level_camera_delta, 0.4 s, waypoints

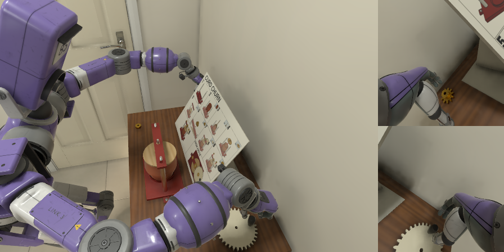R 200 656 324, -3 100 -1, 98 3 22, 45, tips 15 16 124, 23 77 125, 6 77 125, -10 40 66. L 79 676 945, 0 100 0, -99 0 13, 86, tips 15 3 125, 24 -97 125, 6 -97 126, -10 -41 66. Base. Camera 740, 0 68 74, 100 0 0

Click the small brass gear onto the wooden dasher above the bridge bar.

R500500500500500500501t500500500i500500500m500500500r500500500 L504534500500500500499t500500500i500500501m500500500r500500499 B500500500
